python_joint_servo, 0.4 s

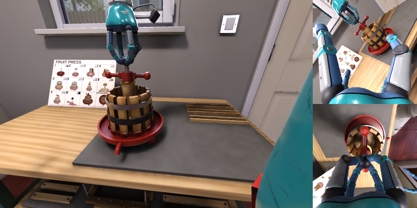R joints 102 69 -90 101 109 -83 -29, 469 -274 273, 0 1 -100, 18 98 1, 16, tips 0 -14 122, 15 0 123, 0 16 122, -14 0 123. L joints 39 38 -42 103 -68 35 -152, 457 12 216, 13 -98 -13, -99 -12 -8, 120, tips 0 67 123, 93 0 112, 0 -66 123, -93 0 112. Torso joints 430. Base. Head -46 24. Camera 141 -66 297, 63 -66 -41, -72 -70 0
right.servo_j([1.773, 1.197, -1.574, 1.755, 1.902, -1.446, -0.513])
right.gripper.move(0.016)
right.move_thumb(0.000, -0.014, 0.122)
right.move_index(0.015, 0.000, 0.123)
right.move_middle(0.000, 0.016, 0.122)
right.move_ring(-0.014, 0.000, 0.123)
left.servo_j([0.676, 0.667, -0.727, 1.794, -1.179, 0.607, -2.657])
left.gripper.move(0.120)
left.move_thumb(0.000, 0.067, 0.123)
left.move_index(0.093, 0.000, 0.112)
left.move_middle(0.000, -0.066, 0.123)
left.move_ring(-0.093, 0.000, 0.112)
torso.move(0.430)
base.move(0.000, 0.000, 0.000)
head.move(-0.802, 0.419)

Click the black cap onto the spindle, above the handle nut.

right.servo_j([1.740, 1.191, -1.581, 1.766, 1.875, -1.414, -0.505])
right.gripper.move(0.001)
right.move_thumb(0.000, 0.014, 0.100)
right.move_index(-0.023, 0.000, 0.087)
right.move_middle(0.000, -0.023, 0.087)
right.move_ring(0.025, 0.000, 0.086)
left.servo_j([0.677, 0.665, -0.727, 1.791, -1.178, 0.609, -2.658])
left.move_thumb(0.000, 0.066, 0.123)
left.move_index(0.095, 0.000, 0.109)
left.move_ring(-0.095, 0.000, 0.109)
